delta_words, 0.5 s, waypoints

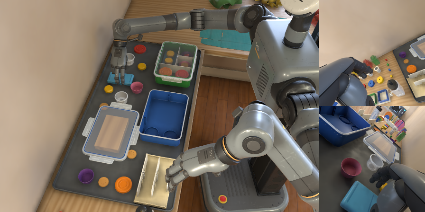R -169 1080 1062, -1 100 1, -16 1 -99, 78, tips 17 0 123, 28 94 125, 6 94 125, -13 40 67. L 90 733 369, 0 100 0, 100 0 7, 96, tips 17 13 122, 29 -106 123, 6 -107 125, -18 -107 121. Camera 1126, 0 78 63, 100 0 0

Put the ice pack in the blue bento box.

R right 1 down 25 near 2 tipaway 0 close 4t500501500i500497500m500498500r500500500 L right 0 tipaway 0
